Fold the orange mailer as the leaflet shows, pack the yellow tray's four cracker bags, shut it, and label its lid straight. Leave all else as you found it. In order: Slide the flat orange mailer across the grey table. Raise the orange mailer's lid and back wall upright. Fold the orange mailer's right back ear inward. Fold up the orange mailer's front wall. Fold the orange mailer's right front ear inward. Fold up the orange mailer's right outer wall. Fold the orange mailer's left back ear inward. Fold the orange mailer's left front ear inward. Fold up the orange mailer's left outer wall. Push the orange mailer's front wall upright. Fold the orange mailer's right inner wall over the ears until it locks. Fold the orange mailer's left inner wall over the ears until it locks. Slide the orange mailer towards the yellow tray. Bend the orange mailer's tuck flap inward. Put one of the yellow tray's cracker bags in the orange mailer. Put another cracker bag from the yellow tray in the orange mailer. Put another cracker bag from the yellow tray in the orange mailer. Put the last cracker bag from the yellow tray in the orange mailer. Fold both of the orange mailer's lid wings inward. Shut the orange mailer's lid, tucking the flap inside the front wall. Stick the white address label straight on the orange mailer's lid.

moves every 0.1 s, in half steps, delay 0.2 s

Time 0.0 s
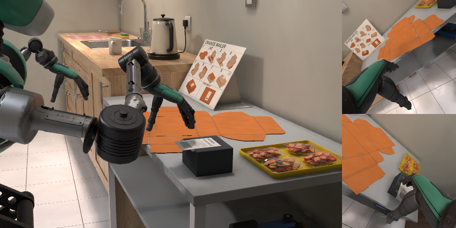C515 R500589545500600500595500530096t515488623i521606624m504606625r487607622l472604602e476567455 L410590634500600499405499470096t515512623i521394624m504394625r487393622l472396602e328596604

hold
R498494499 L500494500
R498482499e492502507 L498484499e504492500
R498466499501500498500e481496510 L498470499501500498500e505480498
R498454499e477480508 L498458499e501466498
R497450498e476472509 L497450498e502460504
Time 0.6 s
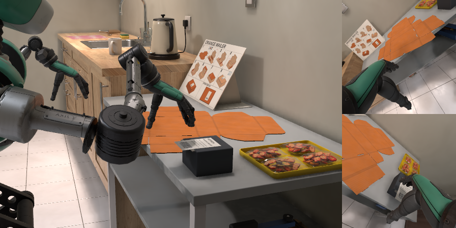C515 R500587545500600500595500530096t515488623i521606624m504606625r487607622l472604602e475568456 L410588634500600499405500470096t515512623i521394624m504394625r487393622l472396602e329595605

R498448499e478468510 L498446499e505456507
R500452500e479466509 L500450500e502456505
R502458501e481464505 L500456500e499458502
R500460500e482464504 L500460500e497458501
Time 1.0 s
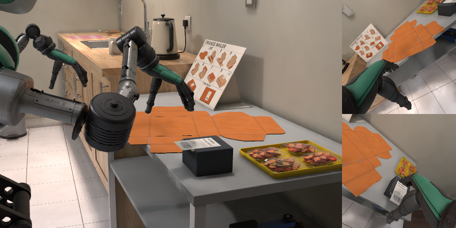C515 R500575545500600501595499530096t515488623i521606624m504606625r487607622l472604602e470562458 L409577633501600499405500470096t515512623i521394624m504394625r487393622l472396602e329587606

R500460500e482466504 L500460500e497460501
R500462500e482466504 L500462500e498460499
R500464500e482466504 L500462500e497460498
R500460500e484466505 L500458500e500458500
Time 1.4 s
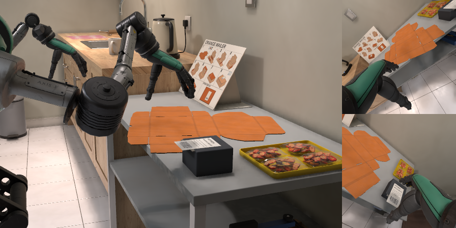C515 R500566545500600501595499530096t515488623i521606624m504606625r487607622l472604602e466554459 L409568633500600499405500470096t515512623i521394624m504394625r487393622l472396602e329577606

R500460500e483466506 L500460500e500460500
R500462500e483466506 L500462500e500460500
R500464500e483468506 L500460500e500460500
R500464500e482470508 L500460500e502460501
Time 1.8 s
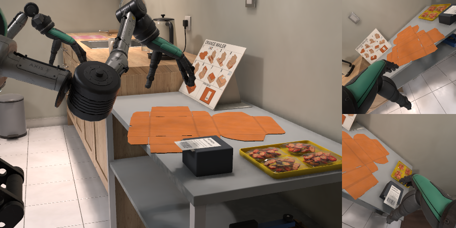C515 R500557545500600501595499530096t515488623i521606624m504606625r487607622l472604602e462546460 L410559634500600499405500470096t515512623i521394624m504394625r487393622l472396602e329568606

R500466500500500500500e481472510 L502464501e501462498
R500476500e480476507 L502474501e498466492
R503488499e483490509 L500486500499500502500e500480491
R500498500499500502500e491504508 Le504496498
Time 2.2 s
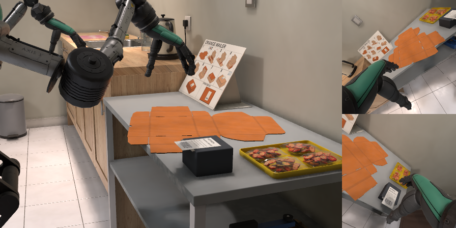C515 R500550545500600500595500530096t515488623i521606624m504606625r487607622l472604602e458539462 L410551634500600499405500470096t515512623i521394624m504394625r487393622l472396602e329560606

Re497508505
hold
hold
hold
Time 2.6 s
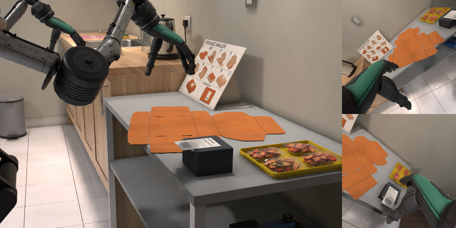C515 R500550545499600500595501530096t515488623i521606624m504606625r487607622l472604602e456539463 L410550634499600499405499470096t515512623i521394624m504394625r487393622l472396602e329558605

B501502500
L500498500 B503508500
B506518501
B510528501
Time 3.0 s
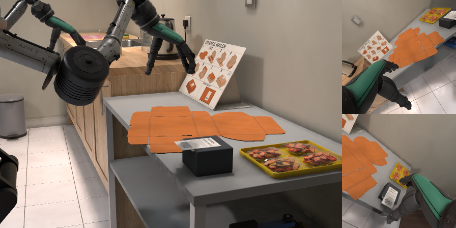C515 R500549545499600500595500530096t515488623i521606624m504606625r487607622l472604602e456539464 L410550634499600499405499470096t515512623i521394624m504394625r487393622l472396602e330557606

B514537502
B517545502
R502500505 B520551502
B521556502
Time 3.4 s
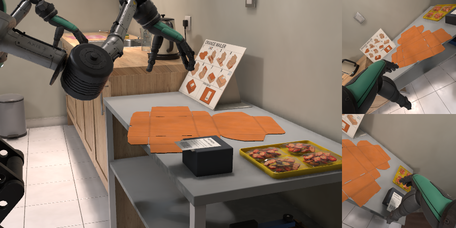C515 R501549560499600500595500531096t515488623i521606624m504606625r487607622l472604602e457539476 L410550648499600499405499469096t515512623i521394624m504394625r487393622l472396602e330557617

B522560502
B523562503
B524563503
B523562503
